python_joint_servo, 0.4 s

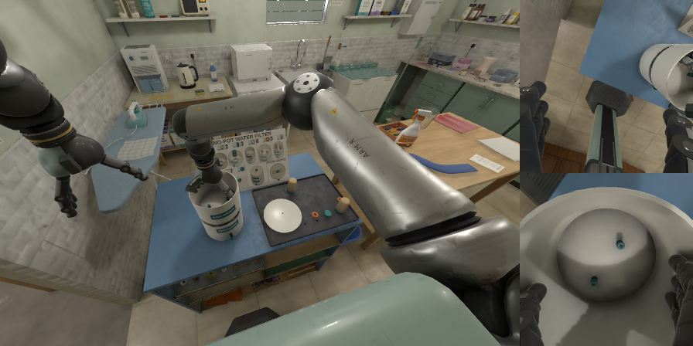R joints 104 -2 -115 73 -70 20 115, 571 33 1090, 0 -1 -100, 64 77 0, 126, tips 0 -78 142, 23 75 145, 0 80 143, -23 76 144. L joints 145 40 -131 111 -75 36 -98, 486 260 1290, 0 1 -100, 35 -94 -1, 126, tips 0 76 145, 23 -74 147, 0 -74 147, -23 -74 147. Torso joints 893. Base. Head -16 46. Camera 135 -20 1621, 66 -19 -72, -27 -96 0
right.servo_j([1.812, -0.029, -2.001, 1.272, -1.225, 0.348, 2.009])
right.gripper.move(0.126)
right.move_thumb(0.000, -0.078, 0.142)
right.move_index(0.023, 0.075, 0.145)
right.move_middle(0.000, 0.080, 0.143)
right.move_ring(-0.023, 0.076, 0.144)
left.servo_j([2.531, 0.696, -2.281, 1.942, -1.317, 0.630, -1.718])
left.gripper.move(0.126)
left.move_thumb(0.000, 0.076, 0.145)
left.move_index(0.023, -0.074, 0.147)
left.move_middle(0.000, -0.074, 0.147)
left.move_ring(-0.023, -0.074, 0.147)
torso.move(0.893)
base.move(0.000, 0.000, 0.000)
head.move(-0.276, 0.803)

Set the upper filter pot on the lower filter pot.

right.servo_j([1.799, -0.031, -2.005, 1.276, -1.217, 0.327, 2.015])
right.move_thumb(0.000, -0.105, 0.123)
right.move_index(0.023, 0.092, 0.135)
right.move_middle(0.000, 0.097, 0.133)
right.move_ring(-0.023, 0.093, 0.135)
left.servo_j([2.531, 0.696, -2.281, 1.944, -1.317, 0.629, -1.717])
